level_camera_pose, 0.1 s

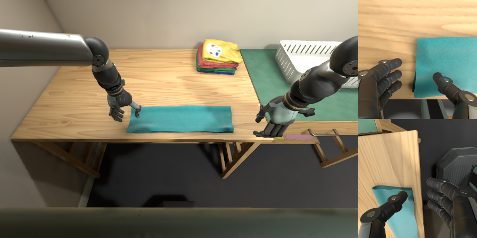R 301 479 302, -13 99 10, -1 10 -100, 35, tips 0 -27 145, 23 26 147, 0 26 147, -23 26 147. L -224 554 407, 6 100 -1, 100 -6 -1, 55, tips 0 37 145, 23 -36 147, 0 -36 146, -23 -36 147. Base. Head 0 55. Camera 596, 0 82 57, 100 0 0
R575620326487599510499510400035t500500500i500500500m500500500r500500500 L444639352506600499600494499055t500500500i500500500m500500500r500500500 B500500500 E500500

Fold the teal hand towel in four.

R575620326487599510499510400036 L444642352506600500600494500056i500499500 E500499
